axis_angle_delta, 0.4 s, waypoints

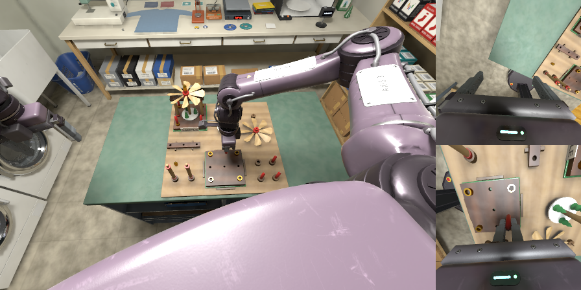R 436 -201 125, 0 0 -100, 94 -35 -1, 12. L 532 293 322, 0 0 -100, 0 -100 0, 110. Base. Head -23 59. Camera 120 -27 734, 48 -21 -86, -39 -92 0

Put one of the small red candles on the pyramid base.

right position: 3.4 5.7 -0.7; rotation: 0.91 -0.40 -0.13 0.2; gripper: 0.8
left position: 0.0 0.1 0.0
base: 0.0 0.0 0.0
head: 0.2 0.0
